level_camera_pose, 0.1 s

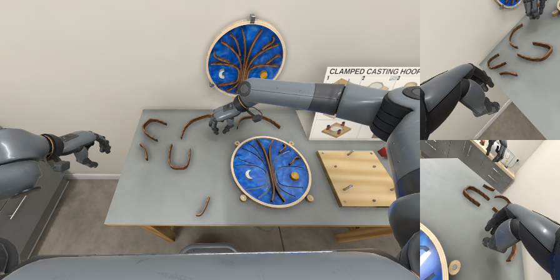R 45 547 450, -5 100 -2, -100 -5 2, 15, tips 17 31 123, 25 63 125, 6 63 125, -13 41 66. L -363 476 283, -1 100 0, -24 0 -97, 38, tips 17 -20 124, 26 -74 125, 6 -74 125, -13 -40 67. Base. Camera 612, 0 81 59, 100 0 0
R511637363495600498400495502015t500500500i500500500m500500500r500500500 L409619321499600500476500403038t500500500i500500500m500500500r500500500 B500500500

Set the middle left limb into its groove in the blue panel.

R497637367494600500401494512015i500501500 L409619321500600500476500403038t500501500
